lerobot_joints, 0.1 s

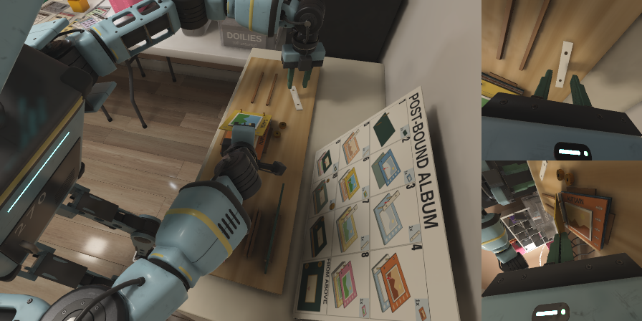R joints 123 -2 -102 73 -32 26 34, 486 261 922, -13 89 -43, -1 -44 -90, 1. L joints 136 53 -111 59 -78 87 -71, 599 513 891, -1 0 -100, 96 27 -1, 36. Torso joints 338. Camera 589 -180 1436, -15 56 -81, 98 21 -4
{"right_j1.pos": 122.9, "right_j2.pos": -2.4, "right_j3.pos": -102.1, "right_j4.pos": 73.5, "right_j5.pos": -32.1, "right_j6.pos": 26.1, "right_j7.pos": 33.5, "right_grip.pos": 1, "left_j1.pos": 135.9, "left_j2.pos": 53.4, "left_j3.pos": -111.1, "left_j4.pos": 58.6, "left_j5.pos": -77.5, "left_j6.pos": 86.8, "left_j7.pos": -71.2, "left_grip.pos": 33, "t1.pos": 338.3}

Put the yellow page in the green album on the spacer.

{"right_j1.pos": 122.9, "right_j2.pos": -2.3, "right_j3.pos": -102.1, "right_j4.pos": 73.5, "right_j5.pos": -32.1, "right_j6.pos": 26.1, "right_j7.pos": 33.5, "right_grip.pos": 0, "left_j1.pos": 134.3, "left_j2.pos": 53.2, "left_j3.pos": -111.1, "left_j4.pos": 58.2, "left_j5.pos": -77.8, "left_j6.pos": 84.9, "left_j7.pos": -68.9, "left_grip.pos": 33, "t1.pos": 338.4}
